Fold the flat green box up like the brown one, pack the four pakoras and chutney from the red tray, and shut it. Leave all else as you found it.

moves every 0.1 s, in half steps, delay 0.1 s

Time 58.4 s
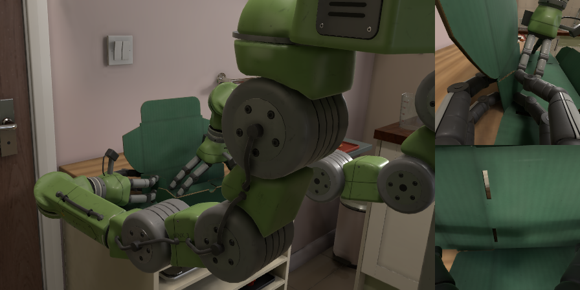C517 R496614532486598517421500439126t518399627i518603628m482602629r482398629e559581475 L460605512563518576577500436017t519517647i518484646m482483647r482517647e479587415

L500500497
L500500492t500504500i500497499m500496500r500503499
L497500489i500496500m500496500r500504500
Rt502502502 L488500486t500504500i500494499m500495500r500506500
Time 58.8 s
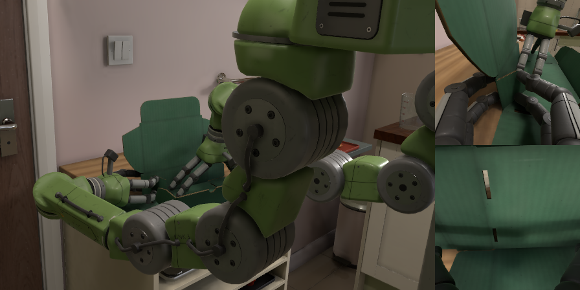C517 R496614532486598517421500439126t518399627i518603628m482602629r482398629e559581475 L460605511563518576577501436024t519520646i518480646m482480647r482519646e480587415

Ri500498501 L477500478t500504500i500494500m500495500r500506501
L464500468t500504500i500495500m500496500
L451500462i500497500m500497500
Rt502503502 L457500461497504503500t500503500m500497500r500502500
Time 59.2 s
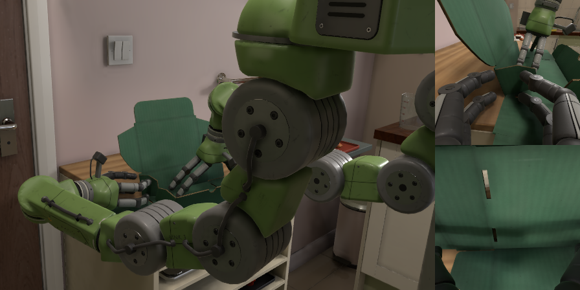C517 R496614532486598517421499439126t518398627i518603628m482602629r482398629e559581475 L453605505562517576577501436035t519525647i518474646m482475647r482525647e477587413

L489500471490516507500t500502500m500498500
L529502478485524513500t500502500i500499501m500498500r500502500
L567504481483528517500r500502500
L577506483485524516500
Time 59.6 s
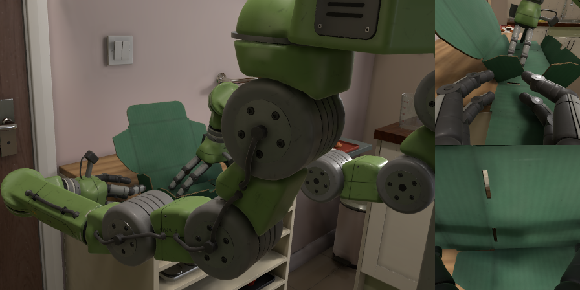C517 R496614533486598517421500439126t519399627i518603628m482602629r482398629e559581475 L454606498570527566569501427039t519527647i518472646m482473647r482527647e473583413

L548502490492514509500
hold
Rt502503502
hold
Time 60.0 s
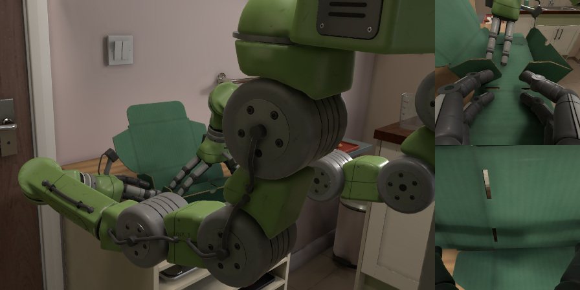C517 R496614533486598517421500439126t518399627i518603628m482602629r482398629e559581475 L462607496573534559562501422040t519528647i518472647m482472647r482528647e478583413

hold
hold
L503500503
Ri500497502
hold
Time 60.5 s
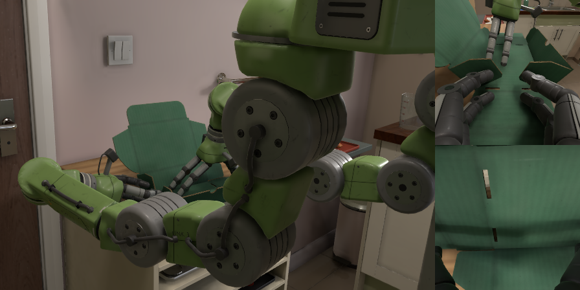C517 R496614533486598517421500439126t519399627i518603628m482602629r482398629e559581475 L462607496574534558562501422040t519528647i518472647m482472647r482528647e478583413

hold
Lt500503500i500498500m500498500r500502500
Lt500518502i500482502m500482502r500518502
Lt500545498i500455498m500455498r500545498
Lt500562486i500441489m500437487r500563487
Rt502504502 Lt500553480i500446482m500442480r500558480
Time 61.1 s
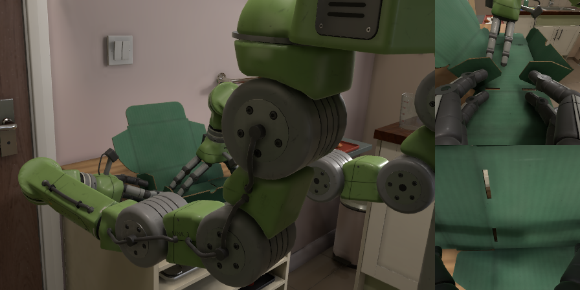C517 R496614533486598517421500439126t519399627i518603628m482602629r482398629e559581475 L462606496574534559562501422075t519546649i518455649m482455649r482544649e478583413

Lt500531482i500463481
Lt500513491m500484489r500516489
Lt500508494
Rt501503502i500496503 Lt500507493
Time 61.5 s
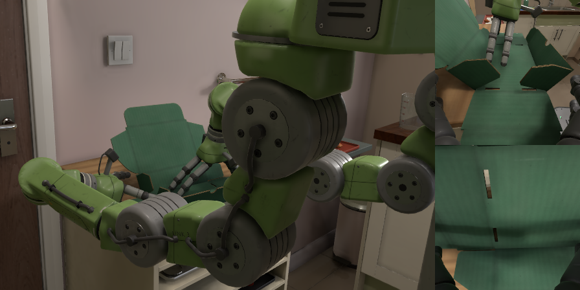C517 R496614533487598517421500439126t519399627i518603628m482602629r482398629e559581475 L462607496574534558562501422126t519594634i518400631m482399630r482600630e478583413

hold
Ri500495503
L509502508497500503500
L525508523489500512500
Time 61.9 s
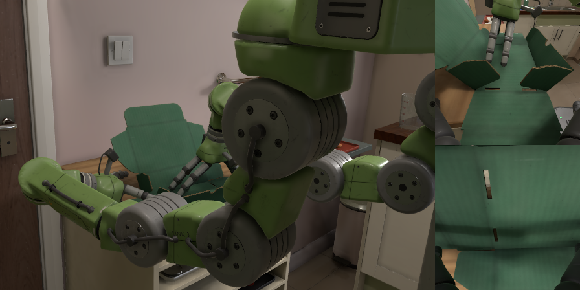C517 R496614533487598517421500439126t518399627i518603628m482602629r482398629e559581475 L462607496574534558562501422126t519601627i518398629m482397629r482602629e478583413

Ri500495503 L531510532489500514500t500499501i500501501m500502501r500499501
L519504521496500504500t500495504i500507506m500508506r500492506
L507500507503500497500t500487508i500519513m500518512r500481512
L504498501507500493500t500477513i500536520m500534518r500465518
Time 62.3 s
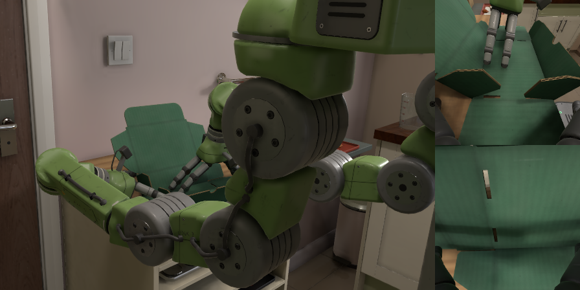C517 R496614532486598517421500439126t518399627i518603628m482602629r482398629e559581475 L467608500571542557562500422126t519600627i518397628m482400630r482600630e480584415

L504498501507500493500t500472514i500544519m500543517r500457517
L504500501505500491500t500479509i500535513m500535511r500465511
L503498503505500491500t500478510i500528506m500530504r500463508
L503498506507500493500t500489507i500505501m500515503r500473507
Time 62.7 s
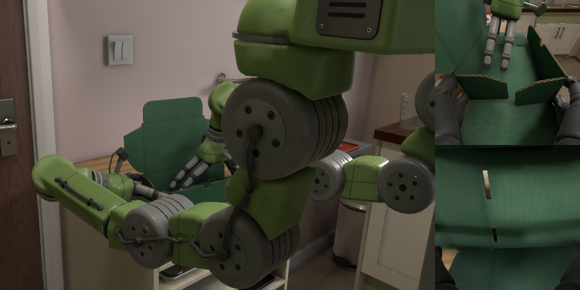C517 R496614532486598517421499439126t518399627i518602628m482602629r482398629e559581475 L467607499573535558562500422126t519576641i518434648m482435648r482577644e480584414

Rt502503503 L504498504508500491500t500495504i500500499m500507502r500486505
L504496504508498488500t500500498i500500501m500501501r500498501
L503496506510498490500t500497499i500505500m500505500r500497500
Rt502504503 L502496504510498490500t500499499i500505501m500505500r500498500
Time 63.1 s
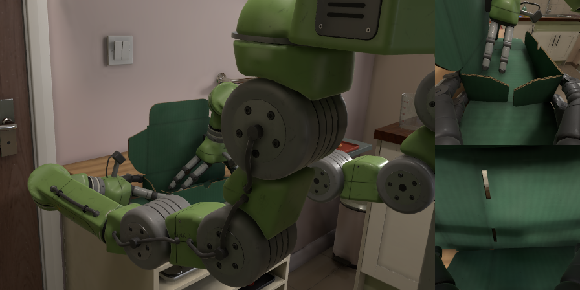C517 R496614532486598517421499439126t518398627i518602629m482602629r482398629e559581475 L467607499576526559561500421126t518576643i518434648m482433648r482577644e479585414

L501494501510498490500t500489504i500512500m500512500r500489501
Ri500497502 L501494501508498488500t500490504i500510500m500510501r500490502
L500494500508500488500t500489504i500511500m500511501r500489502
Rt501505503 L499494499510500490500t501493503i500510501m500511502r500491503
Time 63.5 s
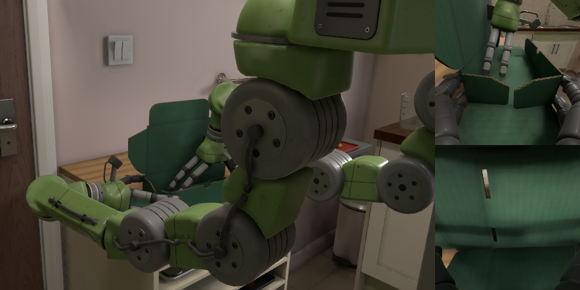C517 R496614532486598517421499438126t519398627i518602629m482602629r482398629e559581475 L467607499577518561562500421123t518575643i518435647m482434646r482576642e479586414

L499492499508498491500t501488505i500510502r500481506
L499492499t500481506i500521503m500522504r500471508
Lt500474506i500532503m500533503r500461507
Rt501504503 Lt500472505i500538502m500540502r500457506
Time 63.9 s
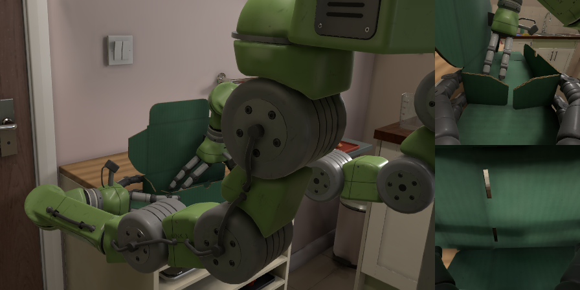C517 R496614533486598517421500439126t519399627i518603628m482602629r482398629e559581475 L467607499578512561562500421123t518573645i518434647m482433646r482574643e478586414

Lt501468504i500546500m500548500r500451504
Lt501467504i500548499m500550500r500450503
hold
Lt500469504i500545500m500547501r500451504
Lt500470504i500543500m500545501r500454504
R507526496i500495504 Lt500472504i500540501m500542502r500457505
R510504493 L499494501500498503500t501474504i500539501m500540502r500459505
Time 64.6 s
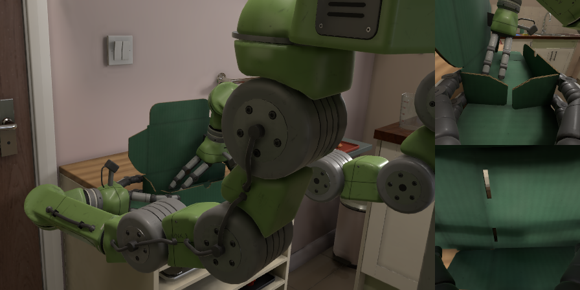C517 R496614533486598517421500439126t519399627i518603628m482602629r482398629e559581475 L467607499578512561561500421121t518572646i518434647m482433646r482573644e478586414

R514474488 L500492503497498506500t501475504i500537501m500539502r500460505
R522442480 L501494501497498506500m500538502r500461505
R529420475t500498499i500498502 L504498498496498504500t500476504i500536502m500537502r500462505
R538426472t499497498i500502498 L506498497494498506500t500477504i500535502r500463505
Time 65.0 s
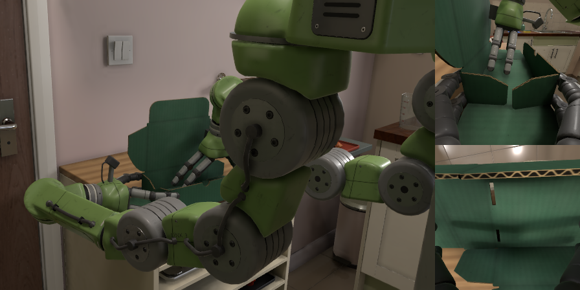C517 R499606530487598517421500438126t520403630i518599631m482602629r482398629e561577473 L467606500578516561562500421121t518572645i518434647m482433646r482573644e479586414

R540442478496504502500t499498499i500502498m500498501r500502501 L506500497494500506500
R542468490483514503500 L506500500496500507500t500478504i500534502m500536503r500464505
R545486502475522503500m500499500r500501500 L503500503496500507500
R550494509470524505500t500504503i500493505m500495504r500505504 Li500535502
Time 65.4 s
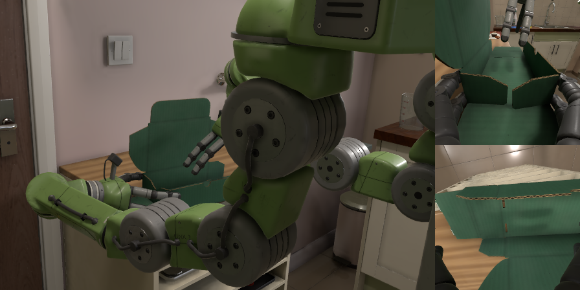C517 R507596526486598513419496442126t519400628i518600630m482601630r482400630e565572472 L467605499577520561562501422121t518572645i518434647m482433646r482573644e479586413

R554494513469524506500t500501500i500499501m500499501r500501501 L503502500t500477504i500537502m500538502r500463505
R557494516470524505500t500502502i500495504m500495504r500505504 Li500539502m500539502r500462505
R556496517470524505500t500510506i500484509m500483510r500518510
R550496517470524505500t500503503i500498501m500498501r500502501
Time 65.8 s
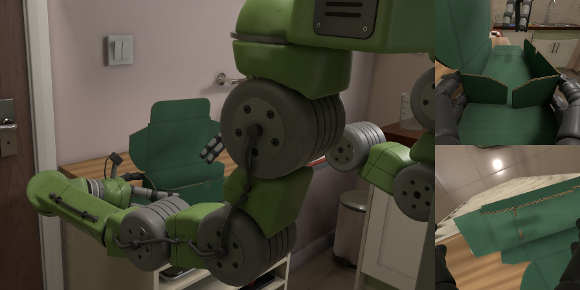C517 R517595528482598494410481461126t519402630i518597632m482598632r482403632e572563475 L467606500577521561562500421121t518572645i518434647m482433646r482573644e479585413

R541496515470524505500t500505503i500495502m500496502r500504502
R531498511470526505500t500499500i500505496m500504496r500494496
R520498508472524506500t500501501i500502498m500501498r500498498e513486527
R510498504473522505500e504496531
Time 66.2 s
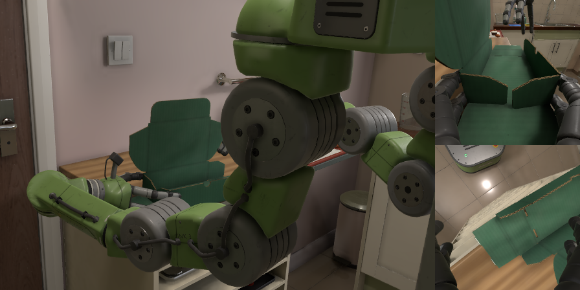C517 R526594531475594476406471484126t519408634i518590636m482591636r482409636e577556480 L467606500577521561562500422121t518572645i518434647m482433646r482573644e479585413

R503498500472522504500t500501501i500499500m500499500r500501500e501496528
R497496497472522504500i500499501m500499501
R496498496473522505500m500499501 Li500538502r500463505
R494498494473522505500t500506503i500490505m500490506r500509505e505500518
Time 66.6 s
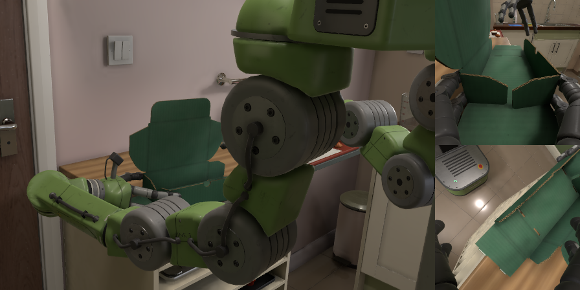C517 R527593531467586462406467507126t519409635i518591635m482591635r482409635e579554485 L467606500577521561562500422121t518572645i518434647m482433646r482573644e479585413

R494498492473520505500t500499500i500499501m500499500r500501500e503508517
R494496492473520505500t500506503i500489505m500490505r500510505e505508515
R491498492472522504500t500498499i500503499m500502499r500498499e505510513
R490498490472522504500t500502502i500497502m500498502r500502502e504514510
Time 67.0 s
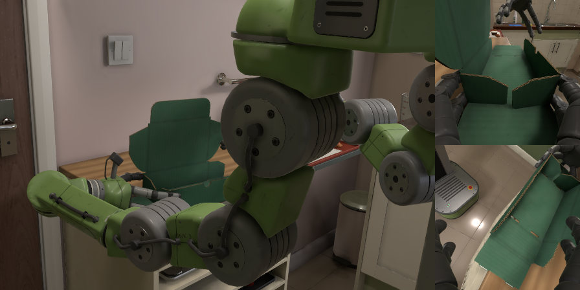C517 R524593529457576451410467528126t519411636i518587638m482586638r482413638e580554488 L467606500577521561562500422121t518572645i518434647m482433646r482573644e479585413

R490498490473522505500t500508505i500487506m500487506r500512506e507520507 Lt500478504r500464505e499500501
R491498489473522505500t500501502i500502500m500502500r500498500e507524504 Le499496501
R491498489472520506500t500505503i500493504m500493504r500507504e509528503 Le499494501
R491498492472520506500t500497499i500508497m500508497r500493497
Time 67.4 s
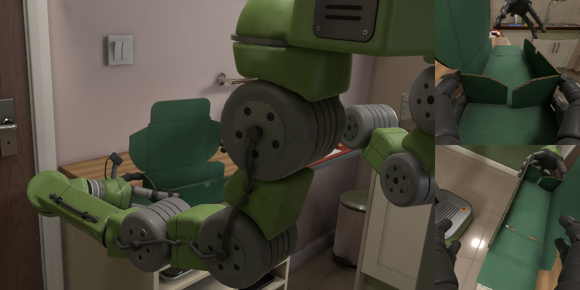C517 R521592527444562444419474552126t519415640i518581642m482581641r482418641e582559489 L467606500577521561562500422121t518572645i518434647m482433646r482573644e479585413

R491500492473522505500i500504498m500504498r500497498
R493500490473522505500t500498499i500505497 Lt500479504r500465505
R493498490472522504500t500501500i500501499m500501499r500499499
R494500492472522504500t500501500
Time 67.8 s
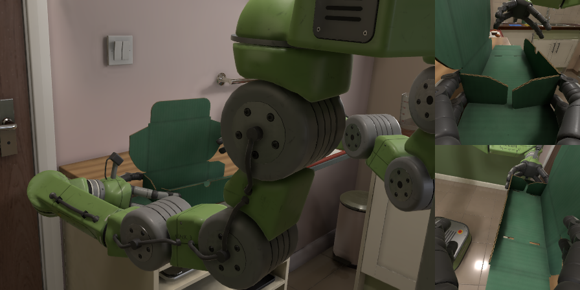C517 R519592526434549443428482567126t519414640i518585640m482585640r482415640e584563488 L467606500577521561562500422121t518572645i518434647m482433646r482573644e479585413

R496500493473520505500t500502501r500499499
R496500496473520505500t500505503i500494503m500494503r500504502
R493500504476518505500t500500501i500499500m500500501r500499499
R481500520t500501501i500496502m500497502r500502501
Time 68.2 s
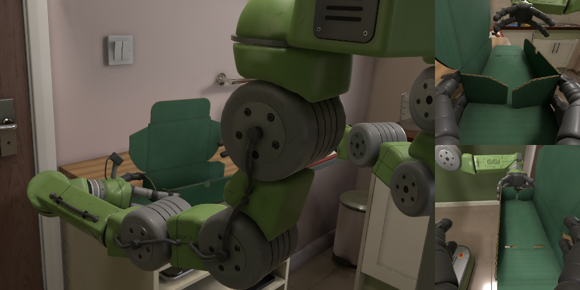C517 R517591525424535445440496580126t519417641i518584640m482584640r482415639e586566485 L467606500577521561562500422121t518572645i518434647m482433646r482573644e479585413

R470498535496504502500t500498499i500502500m500501500r500500501
R467498540500502500500 Li500539502r500466505
R474502536i500504498r500500501
R494504524i500507496
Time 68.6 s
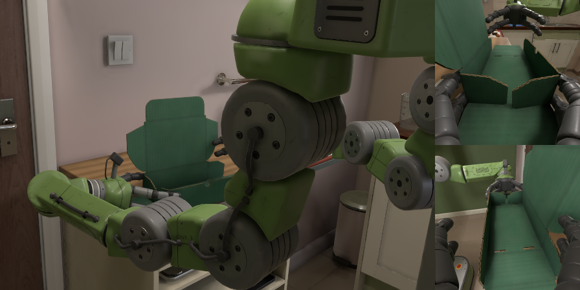C517 R512591531421531447444500583126t519417641i518578644m482583641r482416640e584566491 L467606500576521561563500422121t518572645i518434647m482433646r482573644e480585413

R513508512i500511494
R521516509i500514494
R521524509t500501501m500499501r500501501
R517532505i500510496
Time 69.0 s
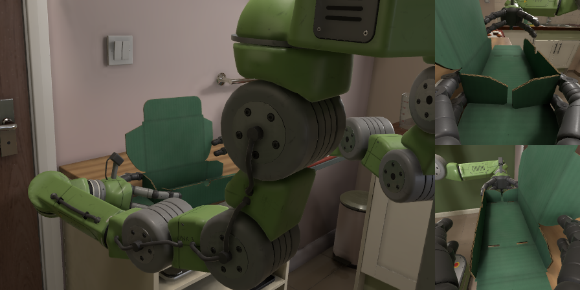C517 R512593536421531447444499583126t519416641i518580642m482583641r482416641e583565495 L467606500576521562563500423121t518572645i518434647m482433646r482573644e480586413

R511542500t500502501i500497501m500497501r500502501
R507550498i500494503m500498501r500502501 Lt500480504m500540502r500467505
R507548498i500493503
R506526497
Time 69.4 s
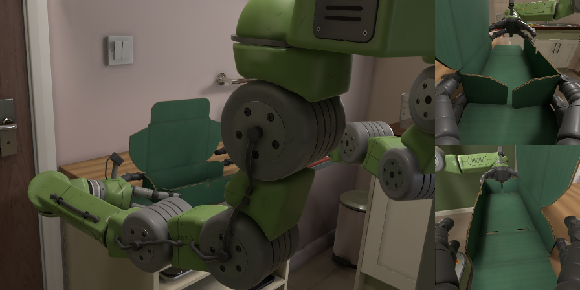C517 R515604537421531447444499583126t519418642i518584641m482581642r482418642e584570497 L467606500576521561563500422121t518572645i518434647m482433646r482573644e480585413

hold
hold
R483498495496494507500e485502519 Le496494504
R466500492492488512500
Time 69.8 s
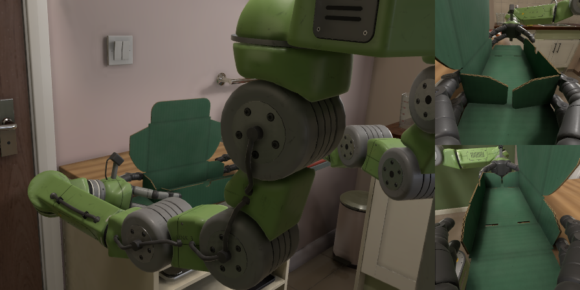C517 R515606537421531447444499583126t519418642i518582642m482581643r482418642e584570497 L467606500576521561563500422121t518572645i518434647m482433646r482573644e480585413

R474500495493492507500t500503502i500497502m500497502r500503502
Rt500507503i500489505m500487505r500513505
Rt500519506i500470508m500468508r500531509
R501496496t500530507i500452507m500450506r500550507
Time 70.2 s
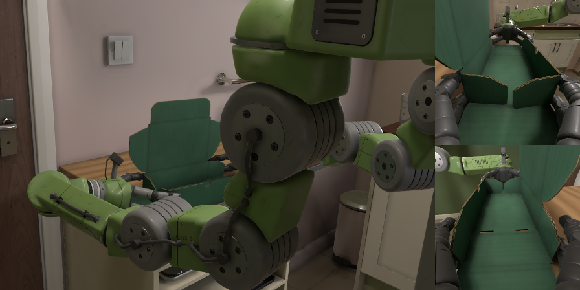C517 R511606536423524441440500580126t519421644i518579644m482578644r482421644e581570501 L467606500576521561562500422121t518572645i518435647m482434646r482573644e480585413

Rt500495499i500508498m500510497r500492498 Li500540502r500468505
Rt500485496i500523494m500527493r500480494e499518501
Rt500480493i500532490m500540488r500471490e500518500 Le496494504
Rt500493497i500513495m500516494r500488495
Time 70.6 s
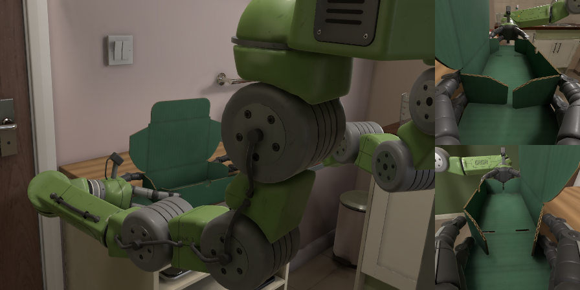C517 R510606536423524442440500580126t519423645i518573647m482573647r482426646e581571501 L467606500576521561563500422121t518572645i518435647m482434646r482574644e480585413

R503498497t500503502i500499501m500498501r500502501
hold
R504498498t500508503i500492503m500491504r500508503
R503498500t500507502i500492503m500492503r500506502
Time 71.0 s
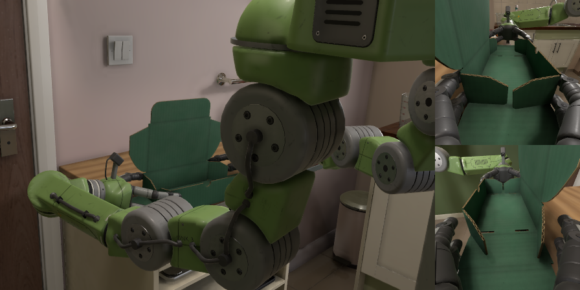C517 R511606536423524442440500580126t519423646i518577645m482578645r482423645e581572500 L467606500576521561563500422121t518572645i518435647m482434646r482574644e480585413

R503498500t500515504i500480506m500480506r500518505
Rt500499500i500496500m500495500r500503501
R504498498t500498499r500502500
Rt500497498i500506498m500506498 Lm500541502r500469505
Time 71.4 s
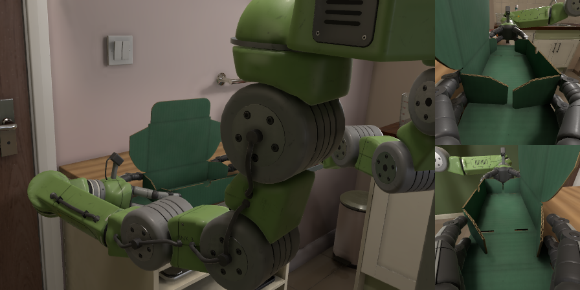C517 R511606536422524442440500580113t519434649i518564650m482564650r482435649e581572501 L467606500576521561563500422121t518572645i518435647m482434646r482574644e480585413

Rt500513502i500483503m500483503r500520503
Rt500501499i500501499m500501499r500499499
Rt500502500i500499500m500498500r500501500
Rt500503500i500500499m500499500r500501500
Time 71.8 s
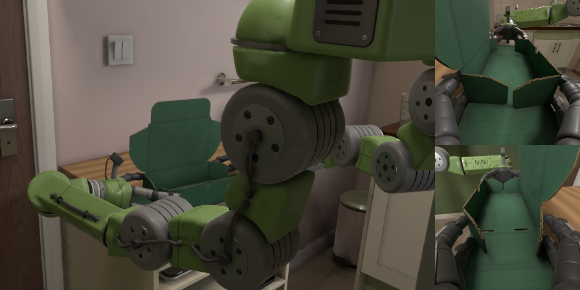C517 R511606536423524442440500580107t519436648i518559650m482559650r482441649e581572501 L467606500576521561563500422121t518572645i518435647m482434647r482574644e480585413

R501498499t500507501i500493501m500493501r500507501
Rt500500499i500503498m500503498r500497498
Rt500501499i500502499m500503499r500497499
Rt500506500i500497500m500497500r500503500
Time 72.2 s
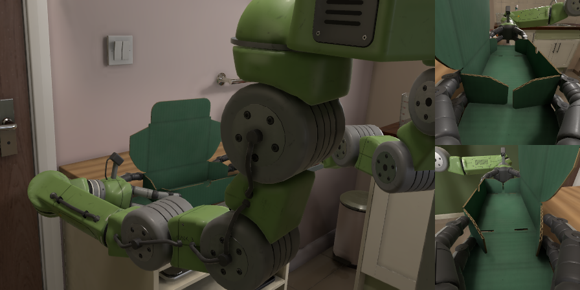C517 R511606536423524442440500580109t519436647i518562648m482561648r482439648e581572501 L467606500576521561563500422121t518572645i518435647m482434647r482574644e480585413

Rt500508501i500491501m500492501r500508501
Ri500492501
Rt500507500i500495500m500495500r500505500
Rt500507500 Li500541501m501542501r500468505
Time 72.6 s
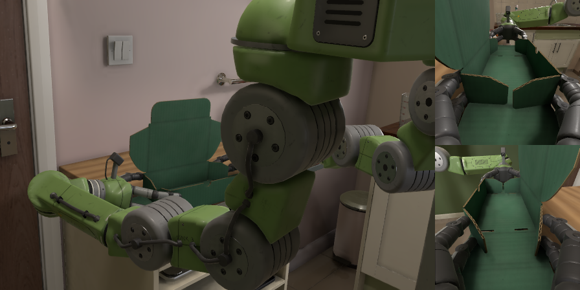C517 R511606536423524442440500580101t519439647i518557648m482556649r482443649e581572501 L467606500576521561563500422121t518572645i518435647m482434647r482574644e480585413

Rt500507500i500497500m500498500r500504500
Rt500508501i500496500m500497500r500504500
Rt500509501i500495500m500497500r500505500
R500496497i500494500m500496500r500505500
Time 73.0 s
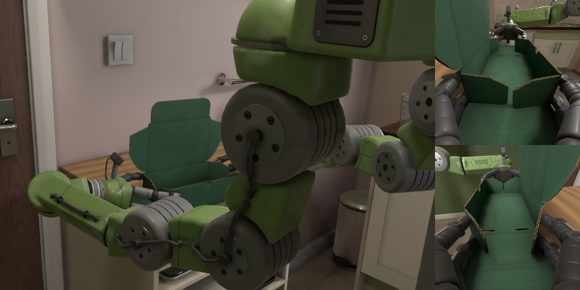C517 R511606536423524441440500580098t519441647i518555648m482553648r482445648e581571501 L467606500576521562563500422121t518572645i518435647m482434647r482574644e480585413

Rt500509501r500505500
R497498497
Rt500508500 Li500540502m501541502
R497498497
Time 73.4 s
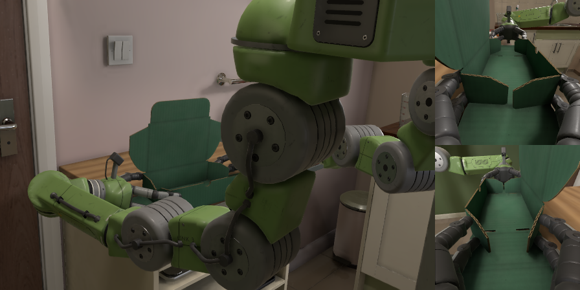C517 R511606536423524441440500580094t519443647i518553648m482550648r482448648e581572501 L467606500576521562563500422121t518572645i518435647m482434647r482574644e480585413

R496498496
Ri500496500
R496498496r500502500 Li500541501m501542501
R494498494i500496500
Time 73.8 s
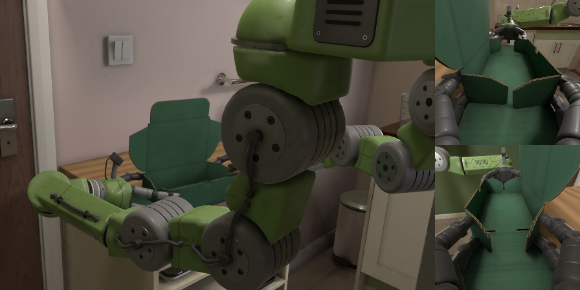C517 R511606536423524441439500580093t519444647i518553648m482550648r482449648e581572501 L467606500576521562563500423121t518572645i518435647m482434647r482574644e480585413

R494498494
R493498493
R491498492
R490498490
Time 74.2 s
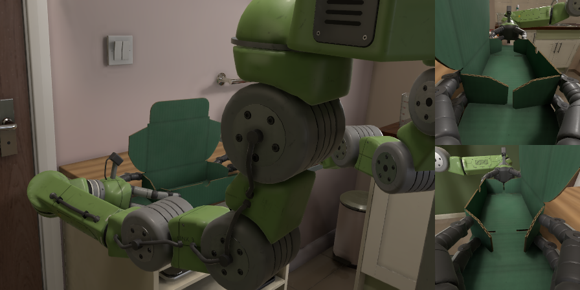C517 R510606535423524441439500579091t518444646i518552648m482550648r482449648e581572500 L467606500576521562563500423121t518572645i518435647m482434647r482574644e480585413

R488498489
R487498488
R484498485
R480498481
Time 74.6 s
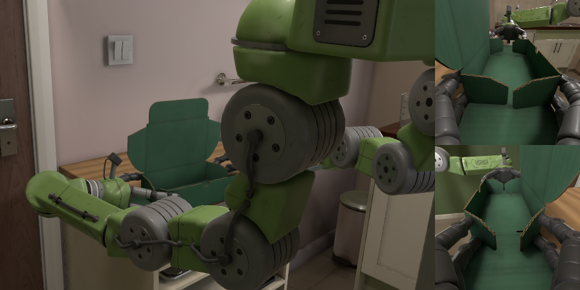C517 R509606535423524441439500579089t518446646i518551647m482550648r482450648e580572500 L466606499576522562563500423121t518573645i518435647m482434647r482574644e480585413

R473498477t500508501i500494500m500495499r500506500
R464498471 Lt501473506i500533502m500535502r500459506
R458500466
R455502463t501515501i500491500m500493499r500507499 Lt501474506i500531502m500533502r500460506
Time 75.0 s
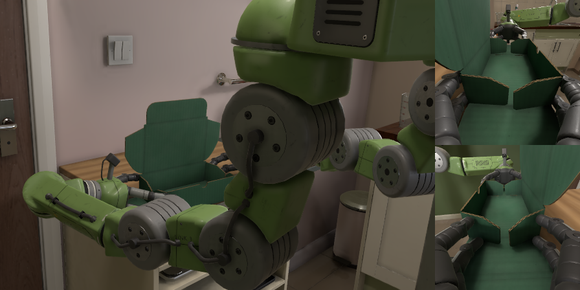C517 R507605532423524441439499579088t518444646i518548647m482546648r482454648e579573498 L465606498576522561563501422122t518573644i518436647m482434647r482574643e479584413

R455502466501502499500t501518500i500489500m500492499r500508498
R458504474t501520500i500487500m500490499r500510498 Lt500477505i500532504m500533503r500463506
R463506478t500522500i500483500m500490498r500510498 Lt500478505i500531504m500532504r500465506
Rt500524500i500480500m500490499r500511499 Lt500479504i500530504m500532503r500467505
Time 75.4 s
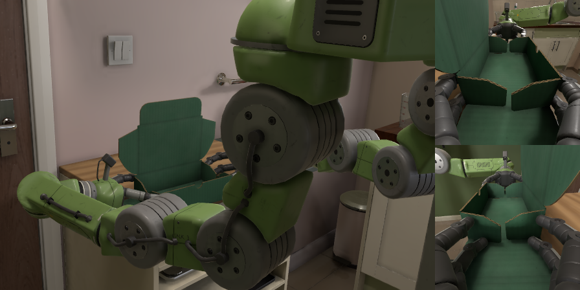C517 R503605531423522440438499579087t518445645i518549645m482538647r482461646e578573498 L464606497576523561562501422122t518570645i518433645m482431645r482572644e477584413

R474506470t500526500i500477500m500491499r500511499 Lt501480504i500530504m500531504
R479506461t500527500i500475499m500493499r500511499 Lr500468505
R479506461t500527499i500472498m500493498r500510498 Lt501481504i500529504m500530504r500469505
R477508467t500528499i500468498m500493498r500509498 Lt501482504i500528504m500529504r500470505
